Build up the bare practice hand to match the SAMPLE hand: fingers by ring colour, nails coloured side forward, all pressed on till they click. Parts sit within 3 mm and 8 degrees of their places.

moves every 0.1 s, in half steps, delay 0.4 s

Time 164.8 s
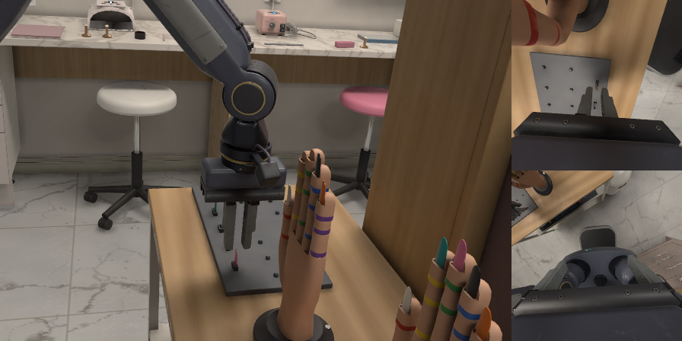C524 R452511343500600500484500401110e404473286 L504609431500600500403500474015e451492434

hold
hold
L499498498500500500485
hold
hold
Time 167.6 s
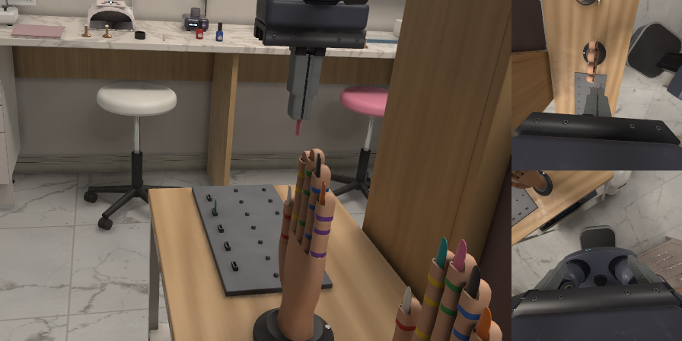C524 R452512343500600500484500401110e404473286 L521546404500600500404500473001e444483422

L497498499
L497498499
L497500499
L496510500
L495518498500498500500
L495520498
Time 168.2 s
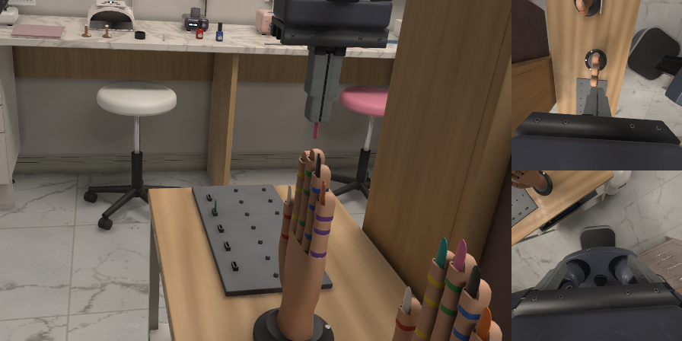C524 R452511343500600500484500401110e404473286 L523546400500600500404500473001e447484420

L497516499
L500512500
L503510501
L500508500
L498508501
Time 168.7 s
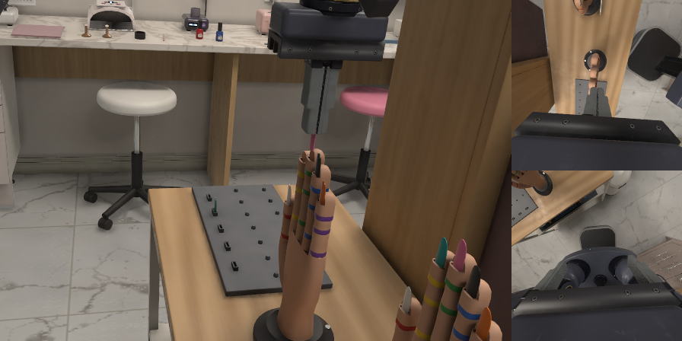C524 R452511343500600500484500401110e404473286 L523550400500600500404500473001e447484421

L497506499
L497504499
hold
hold
hold
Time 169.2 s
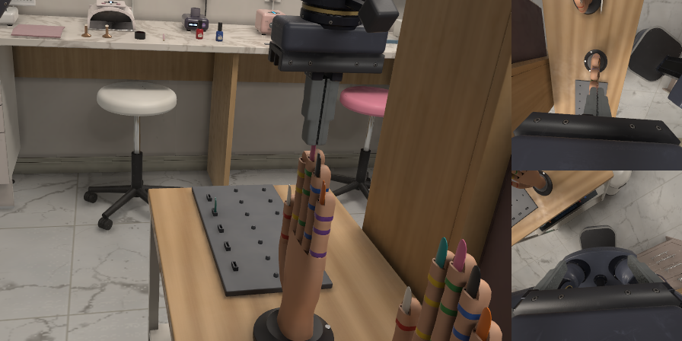C524 R452511343500600500484500401110e404473286 L523553400500600500404500473001e448485421

L497506499
L497514499498500501500
L497518499
L497524499
hold
hold
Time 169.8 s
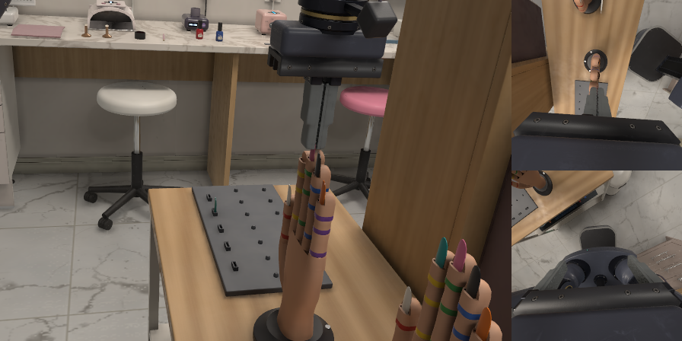C524 R452511343500600500484500401110e404473286 L523554400500600500404500472001e448485421

L499514498
L499504498
L499500498
L497496499
hold
hold
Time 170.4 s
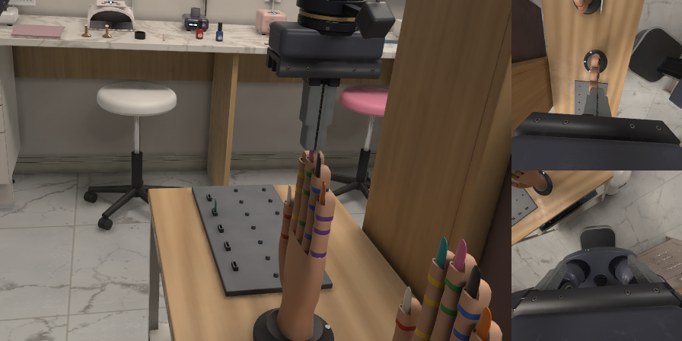C524 R452512343500600500484500401110e404473286 L523554400500600500404500472001e448485421

hold
L497496499499500498510
hold
hold
hold
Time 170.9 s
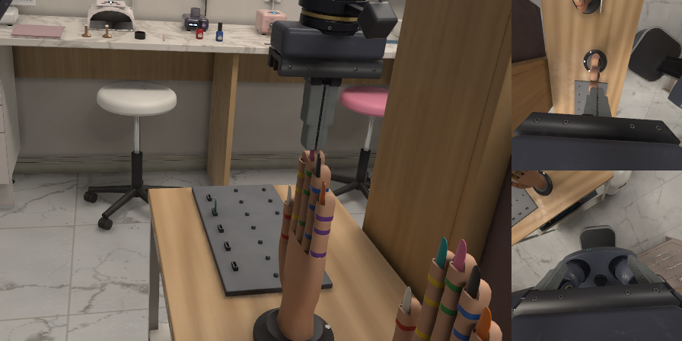C524 R452511343500600500484500401110e404473286 L523554400500600500404500473001e448485421

hold
hold
L496488501500500500504
L495466508
L486470526
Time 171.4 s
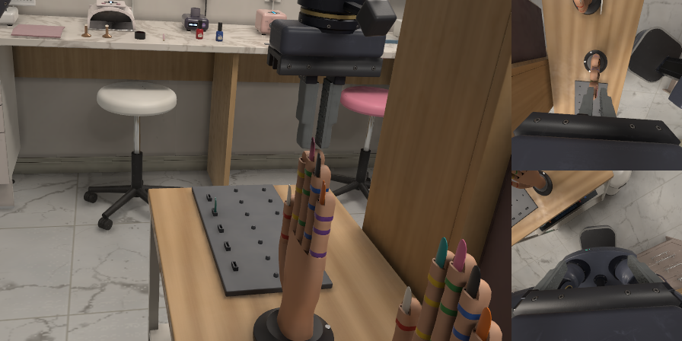C524 R452511343500600500484500401110e404473286 L523554400500600499404500473011e448485421

L477504552
L468536574
L466550579500502500500
L465558582
L465560582
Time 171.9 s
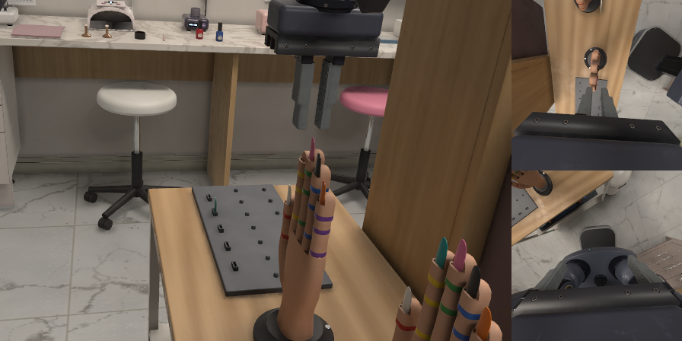C524 R452511343500600500484500401110e404473286 L520552408500600499404500473015e444483424

L465562582
L466560579
L464562580
L465564577
L467564577
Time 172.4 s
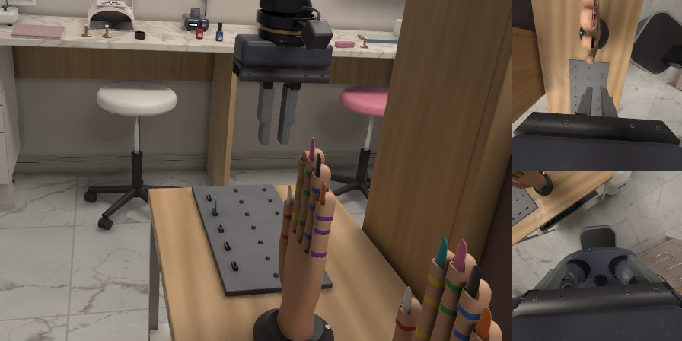C524 R452511343500600500484500401110e404473286 L511567428500600499404500473015e437482431

L465566577
L467564577
L467566577
L469564571
L471560564501502497500
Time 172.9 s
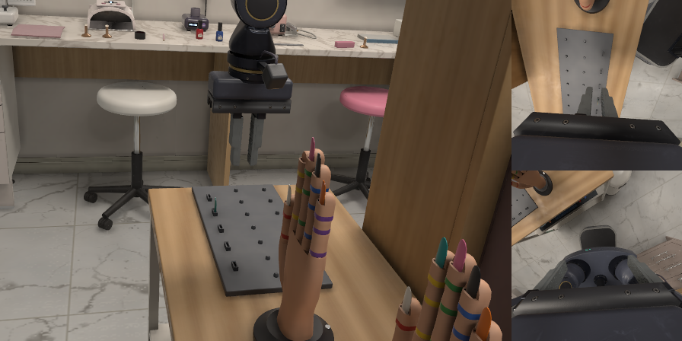C524 R452511343500600500484500401110e404473286 L502585450500600499404500473015e437485437

L476554550
L484546532
L493530515
L495512504
hold
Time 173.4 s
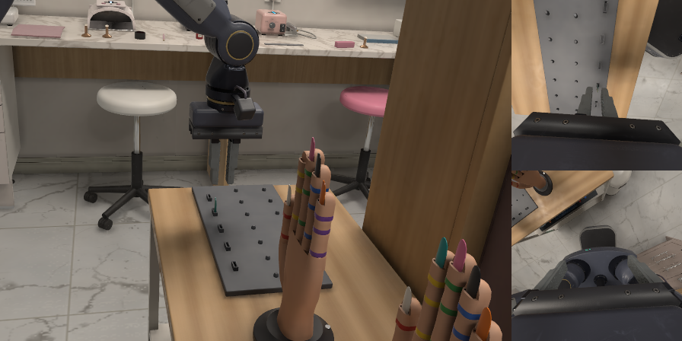C524 R452511344500600500484500401110e404473286 L494602468501600499403501474015e440491445

hold
hold
L499508498501498502500
L499518496
L499518496
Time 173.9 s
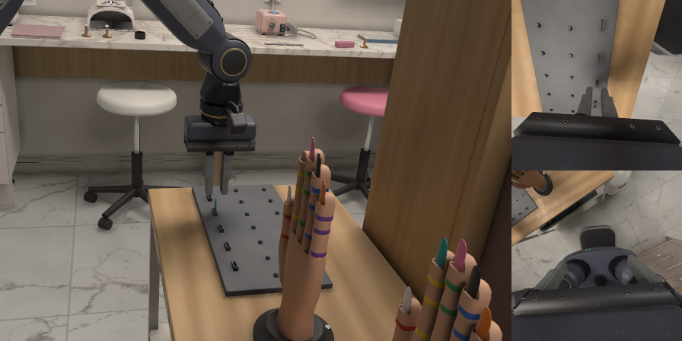C524 R452511343500600500484500401110e404473286 L493607470501600499403501474015e442493446

L497512499
L497508499
L497506499
hold
hold
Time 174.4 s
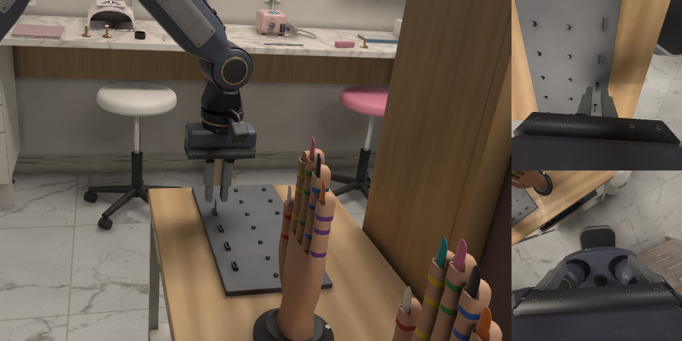C524 R452511343500600500484500401110e404473286 L494610470500600500404500473015e444495447

L499496498503500501485
hold
L499498498500500500500
hold
L497498499
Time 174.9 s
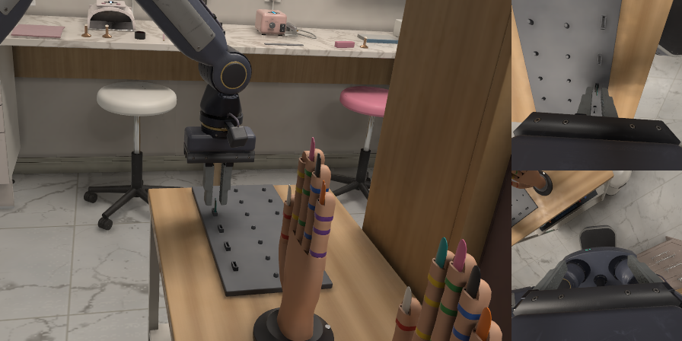C524 R452511343500600500484500401110e404473286 L493611470500600500404500473015e445496447

hold
hold
hold
L502470489
L507440474
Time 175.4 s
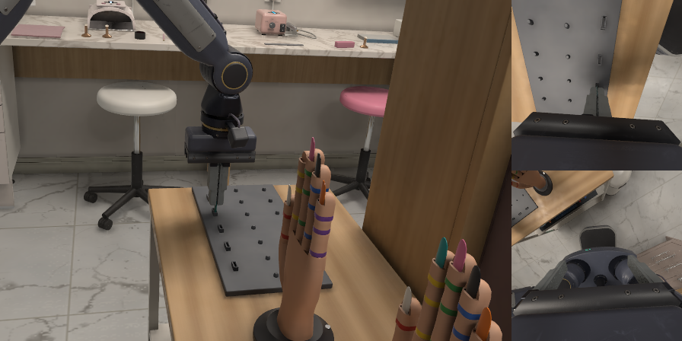C524 R452511343500600500484500401110e404473286 L494611470499600500404500473001e445496447

L518424452
L524424438
L527424430
L528422426
L529424425
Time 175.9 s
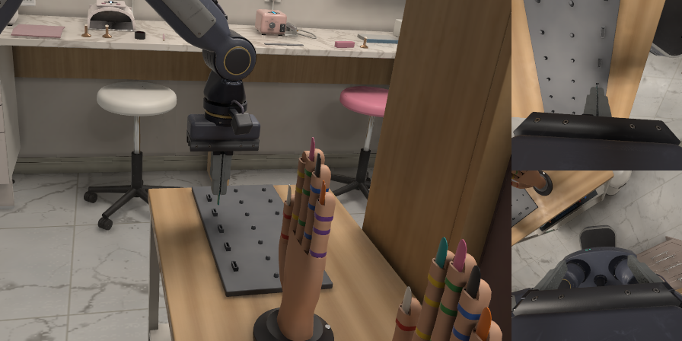C524 R452511343500600500484500401110e404473286 L497599463500600500404500473001e441490443

L529424425
L529426425
L528428427
L528426426
L529426425
